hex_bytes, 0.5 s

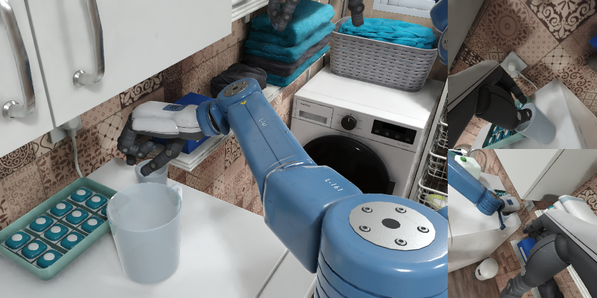R 195 264 878, 0 100 0, -99 0 -15, 136, tips 21 -15 175, 30 148 177, 6 149 178, -18 150 173, -40 147 146. L -168 530 748, -46 89 0, 83 43 -35, 4, tips 21 -48 176, 22 -85 178, 9 -62 106, -14 -57 94, -30 -56 85. Camera 607, 1 55 83, 100 -1 0

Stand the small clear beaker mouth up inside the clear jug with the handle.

80080080080080080000080080080080080080080080080080080080080080080080580C814800800800FFF8027AF80181384F807800800800800800800800800800
